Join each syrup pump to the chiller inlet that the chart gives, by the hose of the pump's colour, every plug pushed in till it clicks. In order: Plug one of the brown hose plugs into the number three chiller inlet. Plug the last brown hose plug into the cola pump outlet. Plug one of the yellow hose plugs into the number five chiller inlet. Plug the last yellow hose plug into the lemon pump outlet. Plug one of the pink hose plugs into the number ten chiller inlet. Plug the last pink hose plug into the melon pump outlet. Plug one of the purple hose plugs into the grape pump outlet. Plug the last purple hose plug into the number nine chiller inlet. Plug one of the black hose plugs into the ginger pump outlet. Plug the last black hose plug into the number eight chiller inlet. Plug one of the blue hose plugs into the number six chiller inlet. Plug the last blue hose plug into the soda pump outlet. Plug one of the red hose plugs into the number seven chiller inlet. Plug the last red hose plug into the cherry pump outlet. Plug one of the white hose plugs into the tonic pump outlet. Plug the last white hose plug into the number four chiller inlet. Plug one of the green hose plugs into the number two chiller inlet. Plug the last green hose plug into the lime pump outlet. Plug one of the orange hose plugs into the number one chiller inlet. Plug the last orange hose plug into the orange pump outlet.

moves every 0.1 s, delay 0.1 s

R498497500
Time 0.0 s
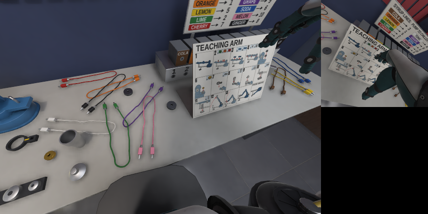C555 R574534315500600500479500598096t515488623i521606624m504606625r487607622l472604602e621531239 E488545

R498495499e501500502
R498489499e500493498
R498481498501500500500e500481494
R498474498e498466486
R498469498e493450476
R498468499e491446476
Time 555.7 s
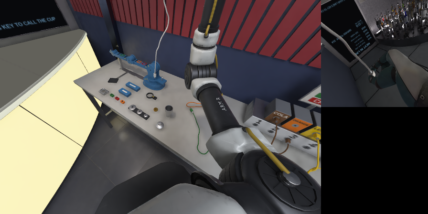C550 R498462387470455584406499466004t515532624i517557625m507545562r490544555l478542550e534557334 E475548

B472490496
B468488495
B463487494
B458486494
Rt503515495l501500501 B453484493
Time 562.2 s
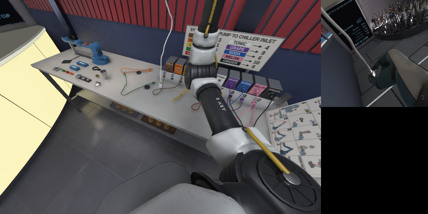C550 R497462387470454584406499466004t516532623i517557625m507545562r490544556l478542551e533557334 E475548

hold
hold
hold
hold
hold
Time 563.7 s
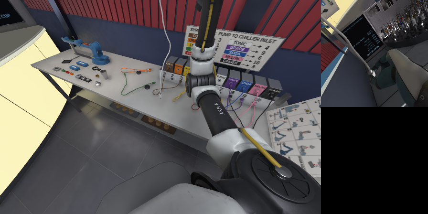C550 R495486391466477591406508467004t516532623i516557625m507545562r490544556l478542551e536567333 E475548

R502530502492502493500t501516495i502484494
R504525500493502494500t501514496i497485494
R506522499494503494500t504513496
R508519499494504494500t505513496
R509518499495504495500t504514496i502485495
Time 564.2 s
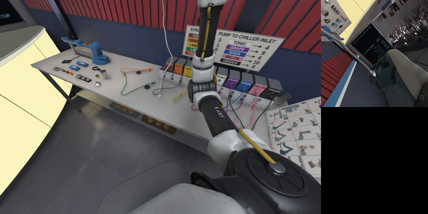C550 R497503393468494595406514469004t515533624i516557625m507545562r490544556l478542551e539573332 E475548

R510517499495504495500
R511517499495504494500
R513515499495505494500
R516515499495506495500
R521517500494508494500
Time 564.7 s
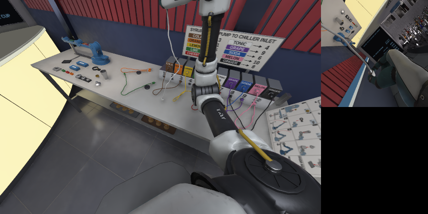C550 R503513394476505597405520475004t517532624i516557626m507545562r490544556l478542551e543576331 E475548

R526521501493510492500
R533526501492512491500t500514495i503485494
R539530502490514490500
R541533502489514490500
R541534503488515491500t501518494i503482492
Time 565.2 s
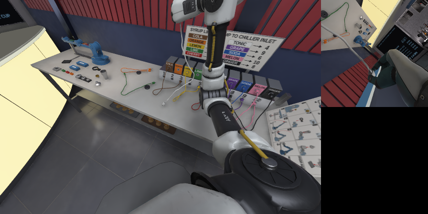C550 R518526395495520598405530489004t517532624i517557626m507545562r490544556l478542551e553579329 E475548

R539535504488515492500t501517495i502484493
R538536504487515492500t501518494i502482492
R538537504487514492500t501516494i502484493
R538537503487514493500t501518494i503482493
R538537503487514494500t501516495i503484494
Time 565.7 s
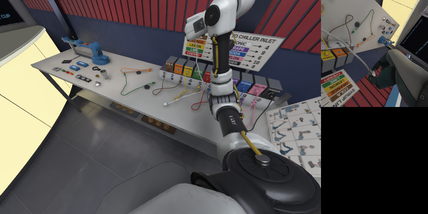C550 R540545397523539589410543504004t516532624i516557625m507545562r490544556l478542551e563583324 E475548

R538537503487514494500t501514495i502486494
R537538503487514494500t501516495i503483493
R536539502487514494500t501514495i503485494
R535539502488513495500t501516495i503483494
R536540502489513496500t502519493i504480491
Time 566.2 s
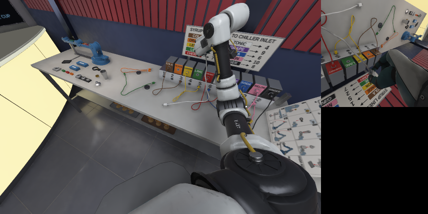C550 R560566398547553570417554514004t516533624i516557625m507545562r490544556l478542551e570587319 E475548

R536542502490513496500t501514496i502485494
R534542503490513496500t501516495i503483493
R533543503491512497500
R532543503492511497500t502520493i504480492
R533544502494511497500t502523491i504477490
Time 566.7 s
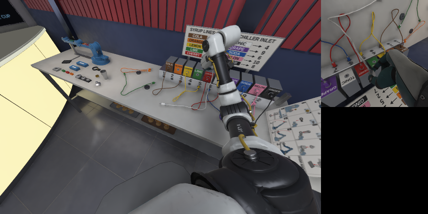C550 R578588400563561548424562521004t516532624i516557625m507545562r490544556l478542551e575591314 E475548

R532544502495510496500t502526489i503474487
R531545503496509495500t504528487i501471484
R528544505498507495500t506531486i504468482
R521535506500505495500t507531486
R514522506502502496500
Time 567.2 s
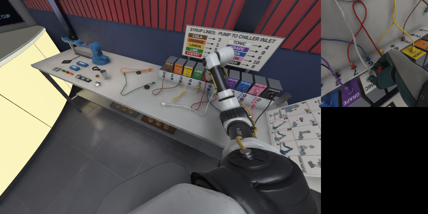C550 R595612401574560530433569527002t513534623i517557625m507545562r490544556l478542551e575595311 E475548

R505509504
R501502501t507528487i505471485
Rt506521492i504479490l500500499
Rt505513496i502486495m500501499
hold
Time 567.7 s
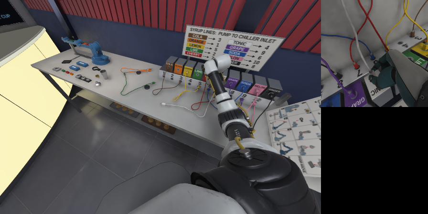C550 R599618403577557530436571529003t516533624i516557625m507545562r490544556l478542551e574597310 E475548

Rt501514495
Ri502485494m500500501l500500501
R500497498
hold
hold
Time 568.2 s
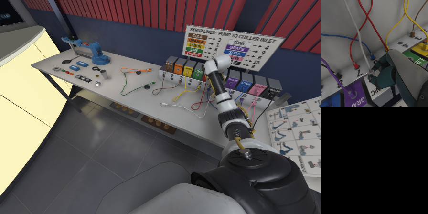C550 R599618403577557530436571529004t518533623i516557626m507546562r490544555l478542550e574597310 E475548

R500498498
hold
Rt500514496i503485494
hold
hold
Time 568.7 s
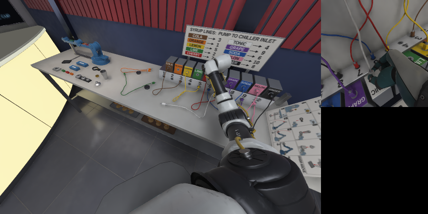C550 R600618403577557530436571529004t518533624i516557625m507546563r490544555l478542551e575597310 E475548

R497498498 B500499499
R493498497 B502497497
R489498496500499500500 B504495494
R486498496500498500500 B507493492
R482499495500498500500 B508491490
